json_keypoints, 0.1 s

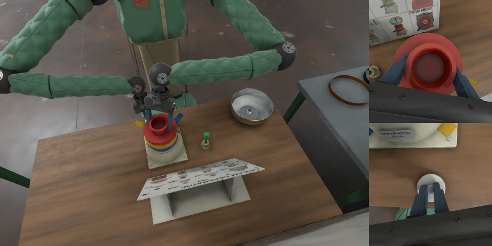R 508 -115 28, 30 9 -95, 28 -96 0, 13. L 677 -54 210, 44 -22 -87, -44 -90 0, 79. Camera 1131 0 895, -54 6 -84, 18 98 -4
{"right": {"points": [471.7, -126.2, 142.3, 503.2, -99.5, 28.5, 512.4, -130.8, 28.3]}, "left": {"points": [623.4, -28.2, 314.7, 655.0, -98.8, 210.4, 698.3, -9.5, 210.3]}}

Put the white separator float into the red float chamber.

{"right": {"points": [471.8, -126.1, 142.0, 505.1, -105.5, 28.1, 510.7, -124.7, 28.0]}, "left": {"points": [623.7, -28.4, 314.3, 651.1, -107.5, 210.0, 702.8, -1.2, 209.9]}}
